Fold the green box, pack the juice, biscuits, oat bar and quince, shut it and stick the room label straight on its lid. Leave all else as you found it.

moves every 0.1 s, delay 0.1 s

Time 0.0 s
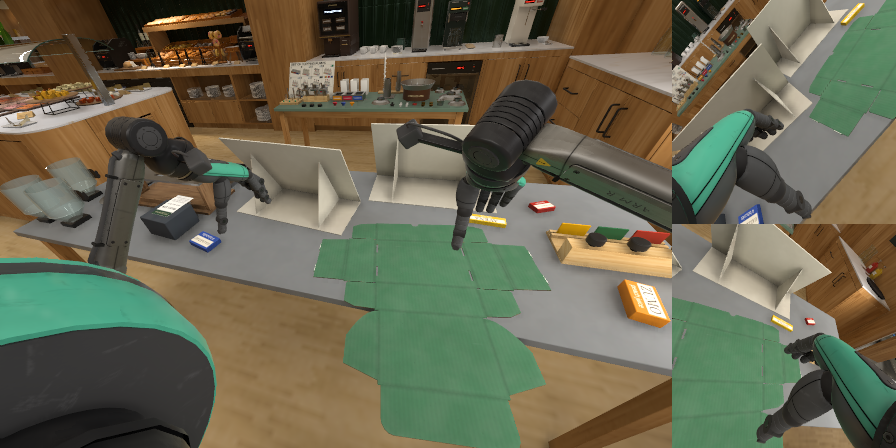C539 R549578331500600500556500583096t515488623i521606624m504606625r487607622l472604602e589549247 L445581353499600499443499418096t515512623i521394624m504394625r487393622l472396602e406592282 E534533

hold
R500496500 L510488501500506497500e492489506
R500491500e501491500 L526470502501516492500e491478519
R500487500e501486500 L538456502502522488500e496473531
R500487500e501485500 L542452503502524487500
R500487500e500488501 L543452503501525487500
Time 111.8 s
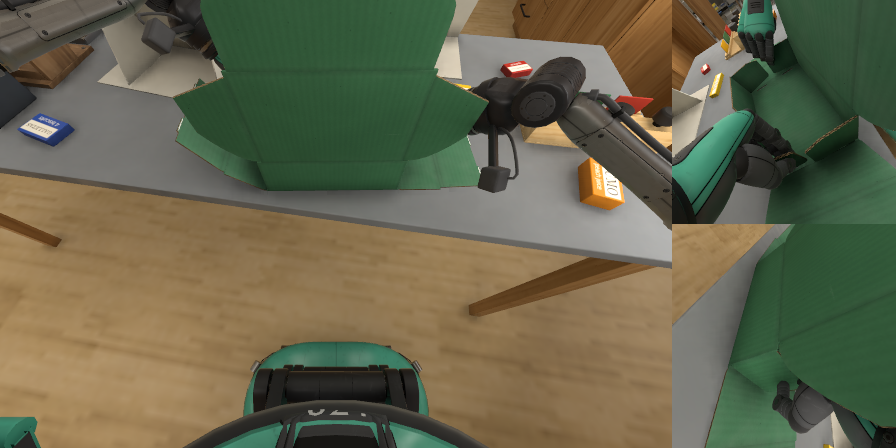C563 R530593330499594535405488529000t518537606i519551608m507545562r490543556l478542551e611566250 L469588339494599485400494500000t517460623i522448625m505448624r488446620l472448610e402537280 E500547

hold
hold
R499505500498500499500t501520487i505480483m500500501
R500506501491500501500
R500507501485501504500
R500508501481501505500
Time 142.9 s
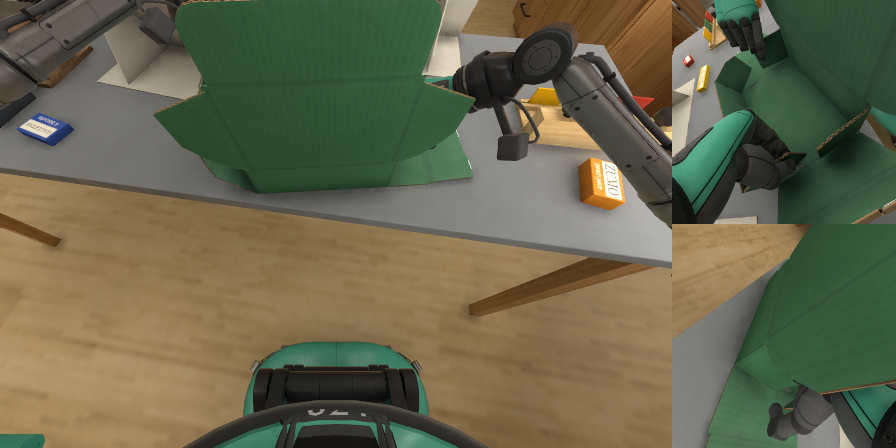C563 R527589329495596526401492511036t514511613i515582614m506544577r490539564l479539559e605568257 L465587339482598487402483504000t516461624i517448625m504450624r488453621l472451610e405544280 E500547

R500505498r500501501
R501504499499499501500m500501504r500501501
R502502500499498503500 Li501516493m500504498
R503496504499497506500
R504492507498495510500 L499503501t497476489i500514494
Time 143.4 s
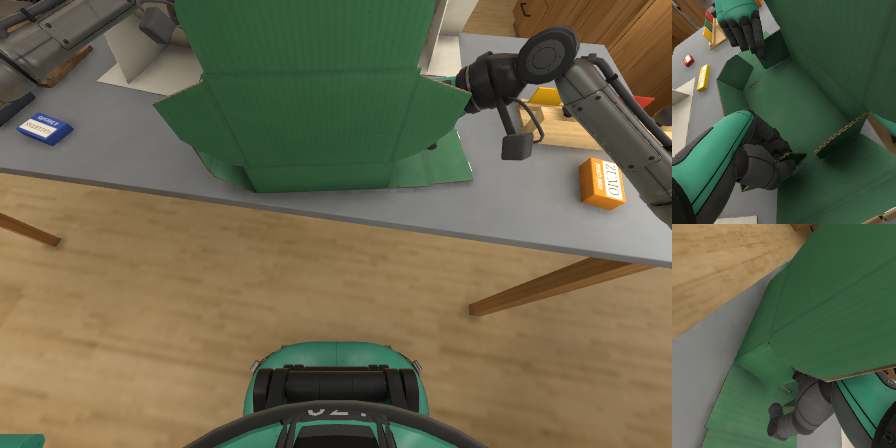C563 R527589329490596525401488509037t515512613i515582614m506545581r490540566l479539560e606568256 L465587339482598487402483503000t516462624i522448625m504450624r488453621l472451610e405544280 E500547

R503492517497494513500m500500499 Li498512494
R502492528497493515500m501498494
R500492535497493515500m501498493
R500493536497493514500m500499495 Li499514494
R497497533498495510500
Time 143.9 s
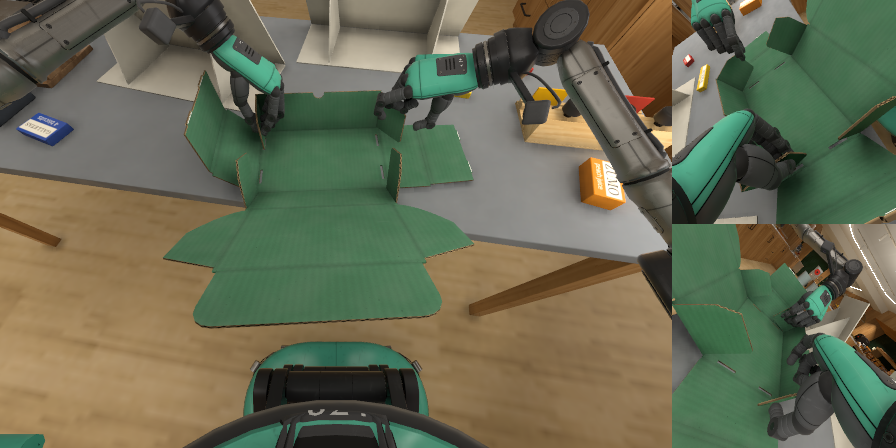C563 R527585342464592517407464498036t515512613i515582614m506544575r490540566l479539560e597571264 L465587339482598487402483503000t516461624i521448625m504450624r488453621l472451610e405544280 E500547

R494501529499498506500
R490503518
R487502507
R483500496e499500500
R480498490501500500500
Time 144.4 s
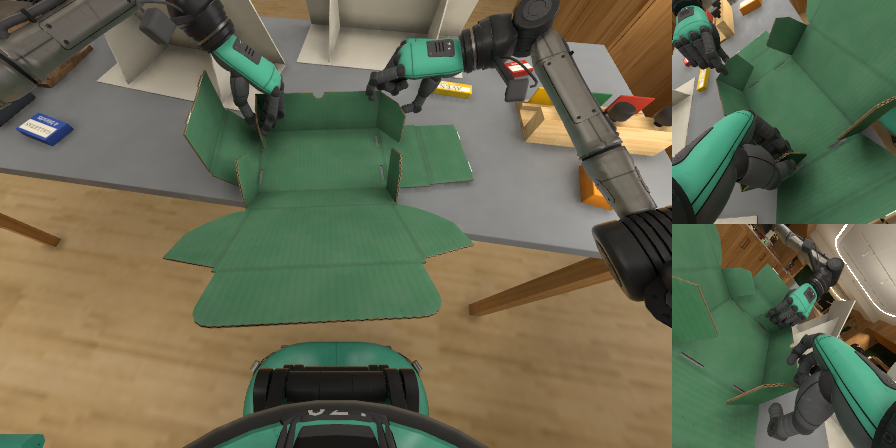C563 R521585349459590515409459497036t515512613i515582614m506544574r490540566l479539560e590570270 L465587339482598487402483503000t516461624i521448625m504450624r488453621l472451610e405544280 E500547

R478498489
R476499492
R475500498
R475501503t501500500
R476503508
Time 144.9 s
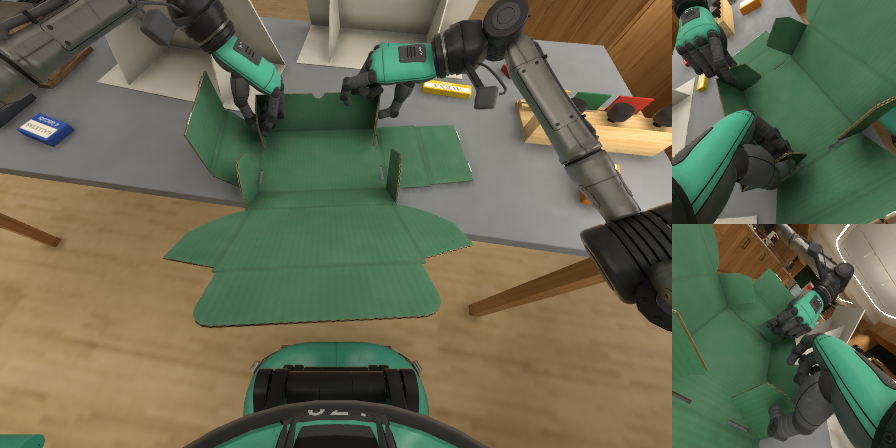C563 R509585346459590516409459496037t515511613i515582614m506544574r490540566l479539560e586572271 L465588339482598487402483503000t516461624i521448625m504450624r488453621l472451610e405545280 E500547

R479504511
R483504512
R488503512
R493503508
R497501505t499500499 Lt496476489m500503499r501503499
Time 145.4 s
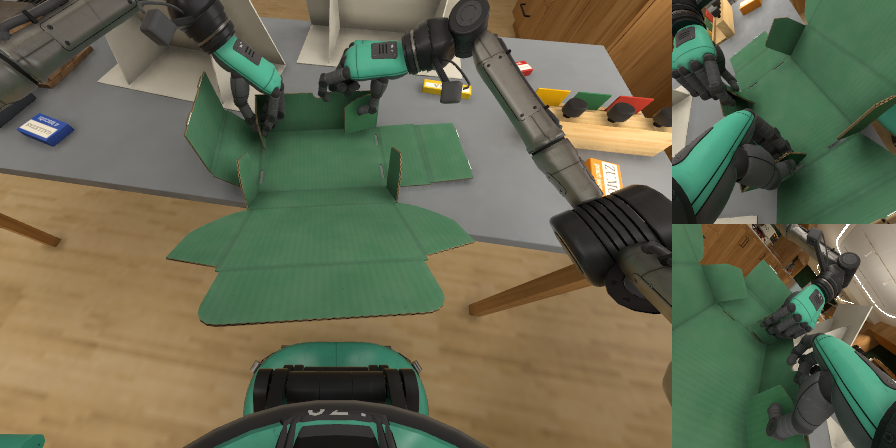C563 R502586352459590515409459496037t516511613i515582614m506544574r490540566l479539560e579571276 L465588339482598487402483503000t516461624i521448625m504450624r488453621l472451610e405545280 E500547

hold
R501500500
R507498493t499501500
R514496487
R520493486
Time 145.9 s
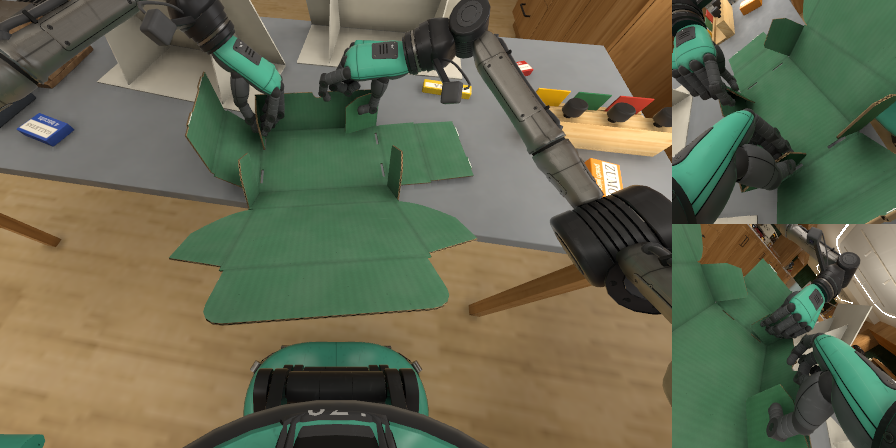C563 R504585349459590516409459496036t515511612i515582614m506544574r490540566l479539560e582571274 L465588339482598487402483503000t516461624i521448625m504450624r488454621l472451610e405544280 E500547

R524491488
R526487490
R526485490
R526481487e522492490
R524479484t500499500
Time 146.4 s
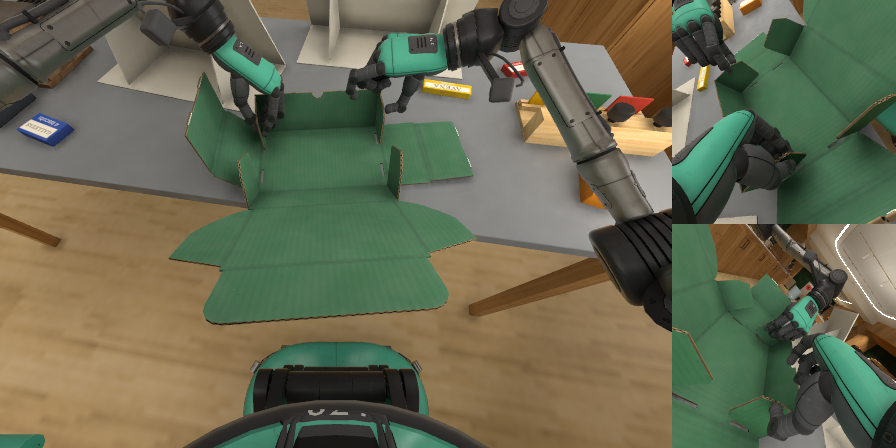C563 R517579343459590516409459496036t515512612i515582614m506544574r490540566l479539560e592570268 L465588339482598487402483503000t516461624i521448625m504450624r488454621l472451610e405545280 E500547

R516486488
R506495495
hold
hold
hold
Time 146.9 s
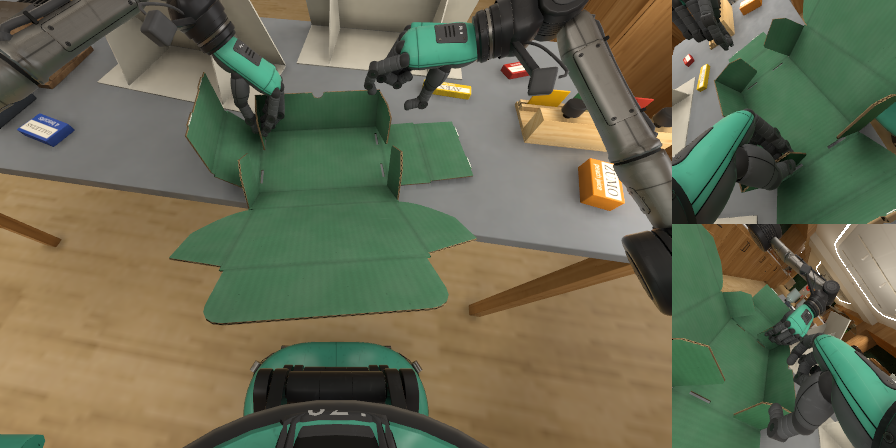C563 R521575340459590516409459496037t515511612i515582614m506544574r490540566l479539560e596569266 L465588339482598487402483503000t516461624i521448625m504450624r488454621l472451610e405545280 E500547

Lt495476489r501503498
R499500500
R499499499
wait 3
R501498485499501493500t501505495i501496494
R503496468498502487500t502511494i502490494
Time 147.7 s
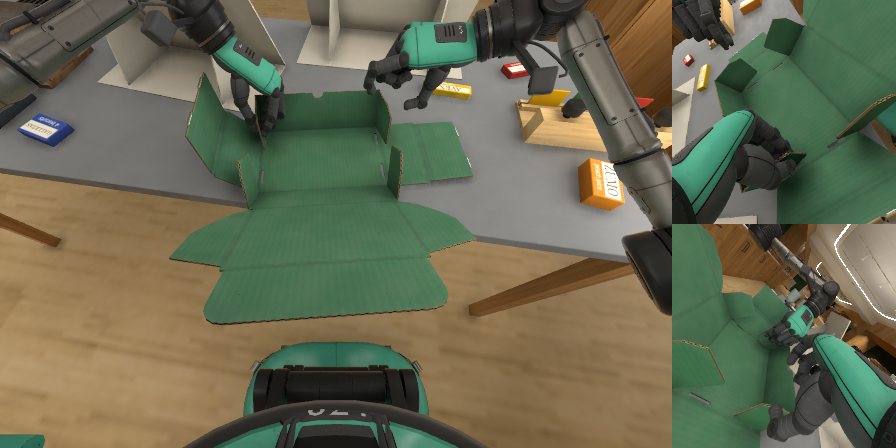C563 R521575339459590516409459497037t515511612i515582613m506544574r490540566l479539560e597568265 L465588339482598487402483503000t515461624i521448625m504450624r488454620l472451610e405545280 E500547

R505494459499503484500t502512496i502489496
R505495460498503484500t502511498i501490499
R504497462498502484500t501509500i500495500
R504501465498502485500i500495500
R503511475499501490500t499498499i500495498m500500499r500500499l500500499
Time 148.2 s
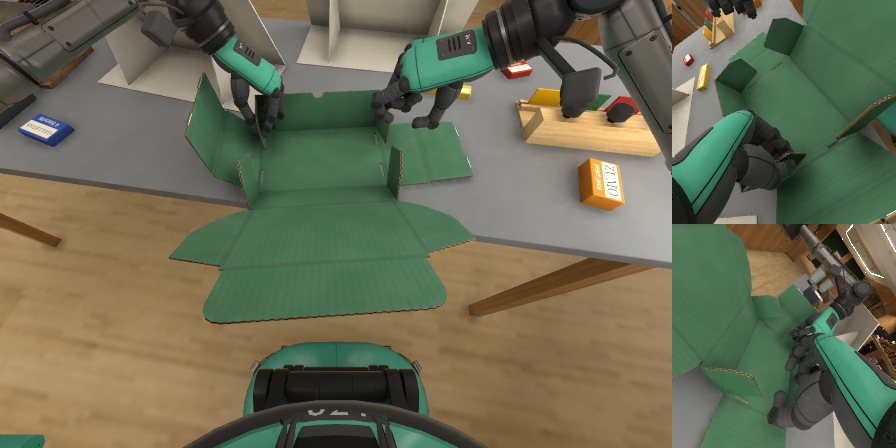C563 R524573320487598515401486502014t517527607i517568608m506544574r490540566l479539560e607562259 L465588339482598487402483503000t515461624i521448625m504450625r488454620l472451610e405545280 E500547

R501520488499500495500t499495500i500498500m501500500r499500500
R500525496t500500499i500499500r500500501
R500523500t501503500m500500501r500500501
R500518500t501502499i501497499
R500513500t501509497i502490496m500500498r500500498l501501499
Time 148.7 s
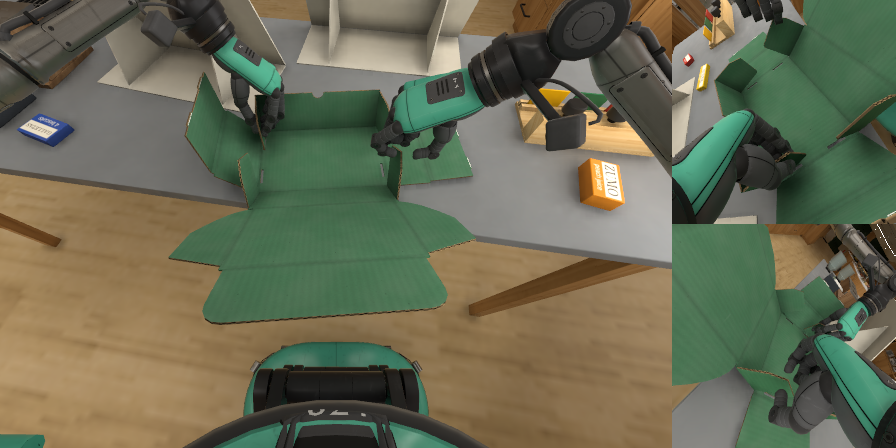C563 R525583314494599514400493502012t517528606i517565608m507544574r490540566l478539559e608565255 L465588339482598487402483503000t515461624i521448625m504450625r488454620l472451610e405545280 E500547

R500507500t500501500i500500501m499500500r499500500l500500501
Ri499503501m500500501r500500501l500500501
Rr500500501
hold
hold
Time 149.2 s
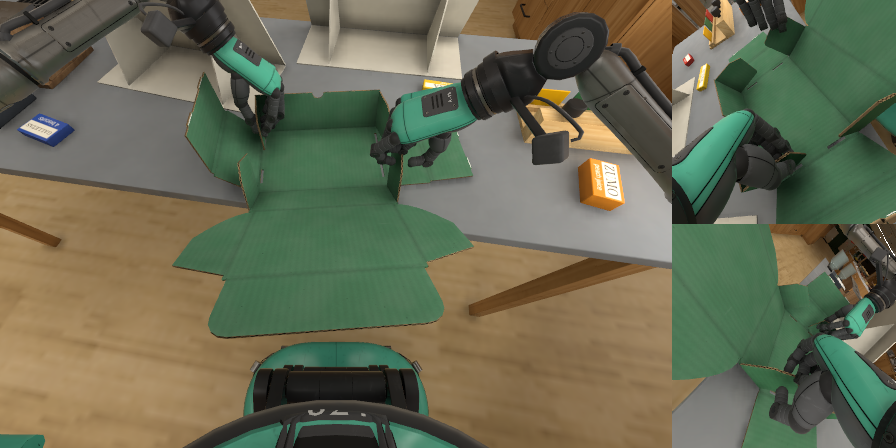C563 R525585314493599514400493502010t517529606i518565607m506543574r490540566l478539560e609565255 L465588339482598487402483503000t515461624i521448625m504450625r488454620l472451610e405545280 E500547

Rm500500501
hold
Rt500502500i500498500
Rt500505500i500495500
hold
Ri500495500
Rt500502500i500495500
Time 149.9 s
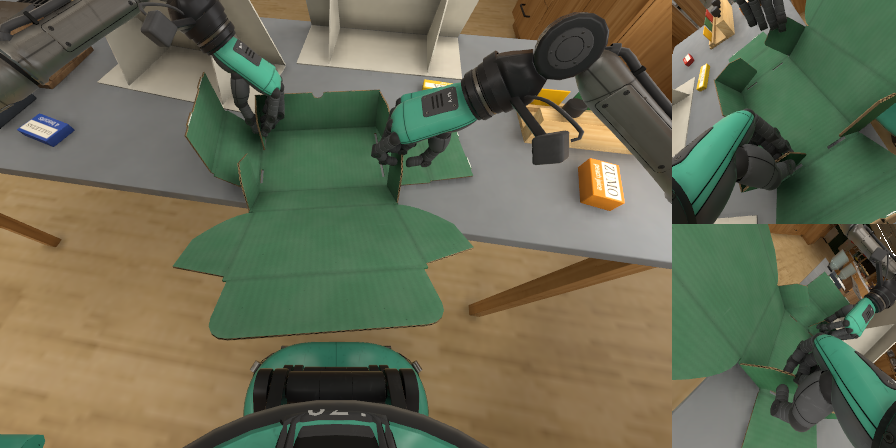C563 R525585314493599514400493502003t517533606i518560608m506543574r490540566l478539560e609565255 L465588339482598487402483503000t515461624i521448625m504450625r488454620l472451610e405545280 E500547

Ri500495500
Rt500502500i500498500
Rt500503500i500501500
Rt500503500
Rt500503500
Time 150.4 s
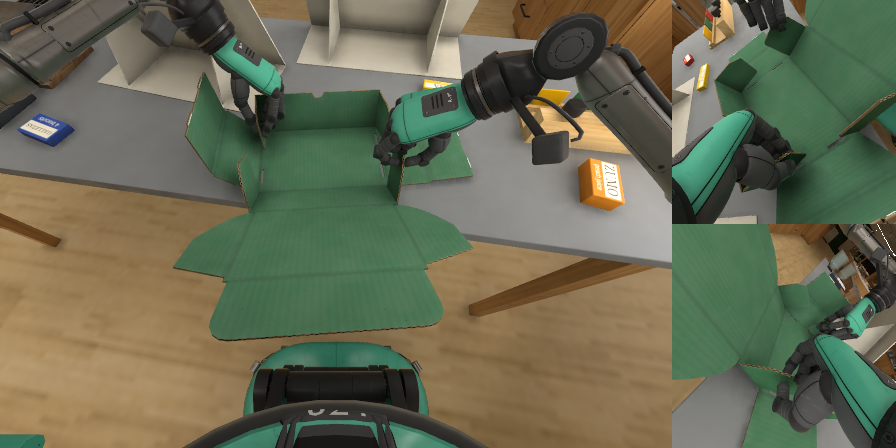C563 R525585314493599514400493502000t517537606i518558608m506543575r490540566l478539560e609565255 L465588339482598487402483503000t515461624i521448625m504450625r488454620l472451610e405545280 E500547

Rt500503500
Rt500503500
Rt500503500
Rt500503500
Rt500501499i500497499m500500499
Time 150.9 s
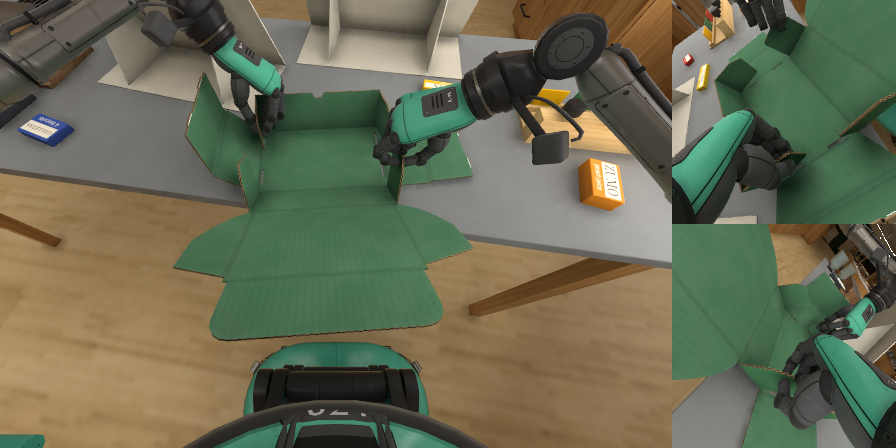C563 R525585314493599514400493502000t517541606i518558608m506543575r490540566l478539560e609565255 L465588339482598487402483503000t515461624i521448625m504450625r488454620l472451610e405545280 E500547

Rt502507495i502491495m500500497r500500498l501500498
Rt502513490i503485491r500500497
Rt502509494i502490494m500500497r500500497l501500497
Rt501509495i501491495m500500497r500500497
Ri501490495m500500497r500500497l501500497
Rt501510494i502490494m500500497r500500497
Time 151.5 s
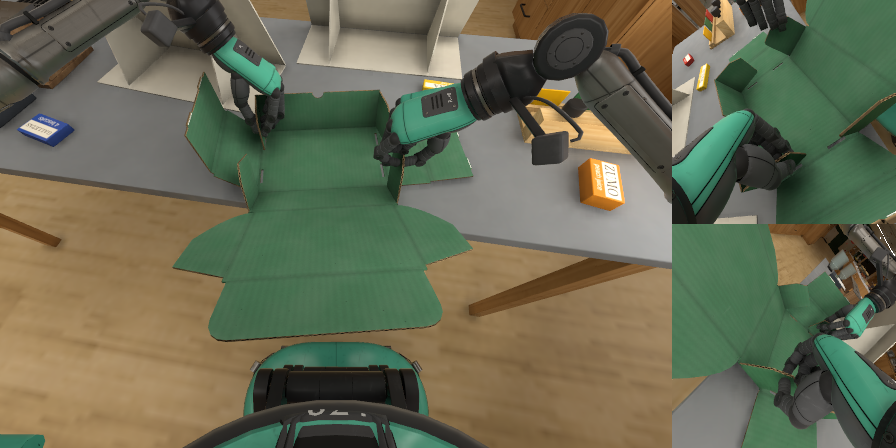C563 R525585314493599514400493502000t518542605i519556607m507544571r490540563l479539557e608565255 L465588339482598487402483503000t515461624i521448625m504450625r488454620l472451610e405545280 E500547

Rt501511494i502489494m500500497r500500497l500500498
Rt502512493i503488493m500500497r500500497l500500498
Rm500500497l500500498
Rt502512492m500500497r500501498l500501498 Lt495477489i499515493m501502499r500502498
Rt502513492i503487492r500501498
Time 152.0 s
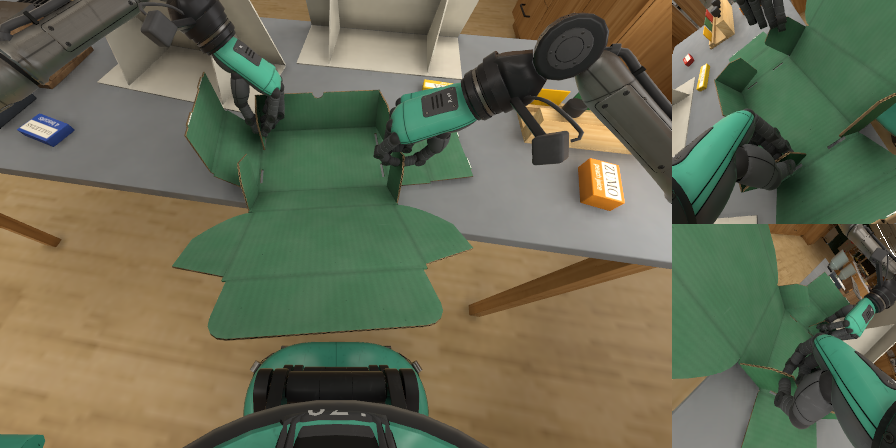C563 R525585314493599514400493502000t518542606i519556608m507544566r490540559l479539553e609565255 L465588339482598487402483503000t515461624i521448625m504450625r488454620l472451610e405545280 E500547

Rm500501498l500501499
Rt502514491i503486491r499501499l500501499 Li498513494r500501499
Rm500501499l500501499
R500500501t502515490i503485490r500501499l500501499
R501500506r500502499 Lt495477490i499515494m500502500r500501500
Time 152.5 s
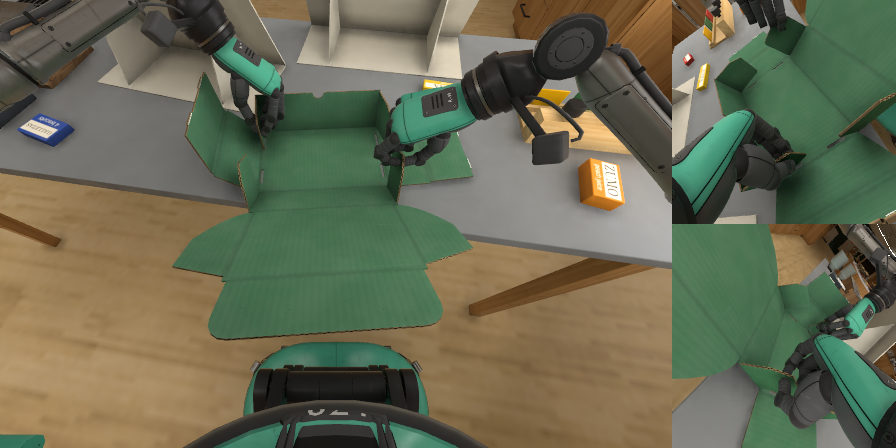C563 R525585315493599514400493502000t518542606i519556608m507545563r490542556l478541551e608565255 L465588339482598487402483503000t515461623i521448625m504450624r488453619l472451610e405545280 E500547

R501499511
R502500514501501500500t502516489i503484489
R501501514 Li497511495m500503499
R502503514i503483489
R502505514501500499500t504517488i504482488
